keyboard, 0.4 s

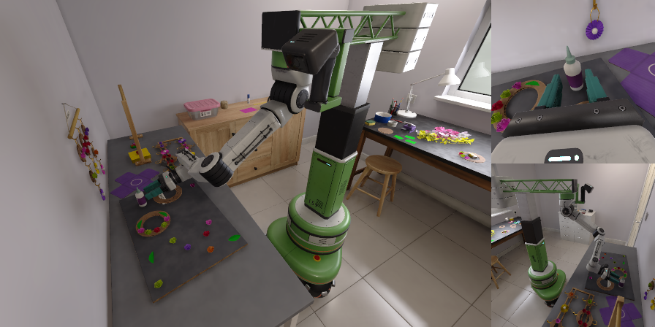R -459 658 770, -84 29 -45, -47 0 88, 45. Base. Camera 727, -1 55 84, 100 2 0

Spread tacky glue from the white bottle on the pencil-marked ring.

> a27 f12 s13 x7
